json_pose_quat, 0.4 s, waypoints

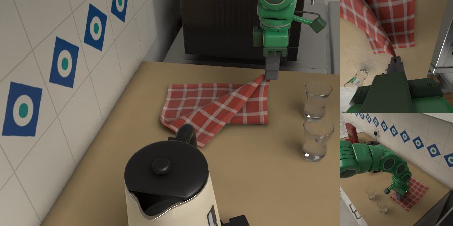R 583 273 90, -1 1 -100, 79 -62 -2, 4. Camera 10 804 616, 71 -32 -63, -48 -87 -10
{"arm": {"position": [0.583, 0.273, 0.090], "rotation": [0.007, -0.899, -0.438, 0.003], "gripper": 0.004}}

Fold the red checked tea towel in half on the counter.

{"arm": {"position": [0.607, 0.252, 0.054], "rotation": [0.005, -0.899, -0.437, -0.001], "gripper": 0.000}}
